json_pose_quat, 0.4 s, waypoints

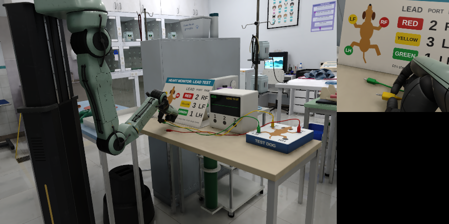R 278 474 37, -34 39 -85, 74 67 2, 0, tips 22 41 129, 25 68 131, 8 53 76, -13 50 68. Base. Camera 447 -919 436, -10 97 -24, 99 9 -6
{"arm": {"position": [0.278, 0.474, 0.037], "rotation": [0.243, -0.389, -0.881, -0.116], "gripper": 0.000, "thumb": [0.022, 0.041, 0.129], "index": [0.025, 0.068, 0.131], "middle": [0.008, 0.053, 0.076], "ring": [-0.013, 0.050, 0.068]}, "base": [0.000, 0.000, 0.000]}

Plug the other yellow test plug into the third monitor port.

{"arm": {"position": [0.342, 0.439, 0.037], "rotation": [0.222, -0.514, -0.815, -0.153], "thumb": [0.025, 0.062, 0.117], "index": [0.029, 0.048, 0.119], "ring": [-0.013, 0.052, 0.068]}, "base": [0.000, 0.000, -0.001]}
